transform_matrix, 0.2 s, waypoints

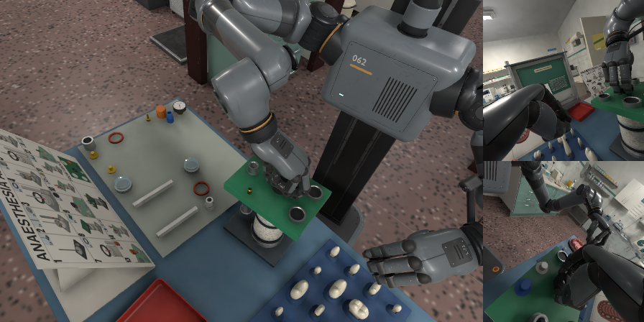R 502 -30 229, 0 -1 -100, -16 99 -1, 29, tips 16 25 123, 26 69 125, 6 71 125, -13 40 64. L 529 177 235, 23 -53 -82, -84 32 -44, 0, tips 16 -38 123, 24 -49 124, 6 -50 124, -13 -51 121. Base. Camera 849 100 723, -53 -35 -77, -62 78 7
right matrix: -0.987 -0.163 -0.004 0.502 -0.163 0.987 -0.009 -0.030 0.005 -0.008 -1.000 0.229; gripper: 0.029; thumb: 0.016 0.025 0.123; index: 0.026 0.069 0.125; middle: 0.006 0.071 0.125; ring: -0.013 0.040 0.064
left matrix: -0.489 -0.842 0.228 0.529 -0.789 0.315 -0.527 0.177 0.372 -0.437 -0.819 0.235; gripper: 0.000; thumb: 0.016 -0.038 0.123; index: 0.024 -0.049 0.124; middle: 0.006 -0.050 0.124; ring: -0.013 -0.051 0.121
base: 0.000 0.000 0.000

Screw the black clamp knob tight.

right matrix: -0.961 0.278 -0.007 0.502 0.278 0.961 0.002 -0.031 0.008 0.000 -1.000 0.229; gripper: 0.014; thumb: 0.018 0.036 0.120; index: 0.025 0.063 0.124; middle: 0.006 0.063 0.123; ring: -0.013 0.040 0.061
left matrix: -0.490 -0.841 0.228 0.530 -0.789 0.317 -0.527 0.177 0.371 -0.438 -0.819 0.235; thumb: 0.016 -0.041 0.122; index: 0.024 -0.052 0.124; middle: 0.006 -0.050 0.123; ring: -0.013 -0.052 0.121
base: 0.000 0.000 -0.001
